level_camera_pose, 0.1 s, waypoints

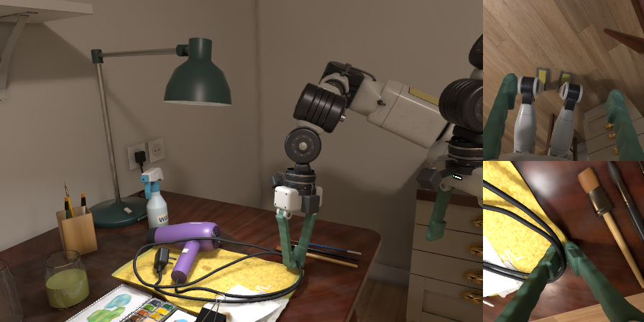R 93 417 684, -10 98 -15, 80 17 57, 4. L 363 326 545, 9 100 2, -25 0 97, 124. Camera 441, -1 27 96, 100 4 0
R523604421490598485580517557004 L591582386509600502475500597124

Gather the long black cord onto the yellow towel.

R523604421490598484580518558017 L591581386508600503475499597124
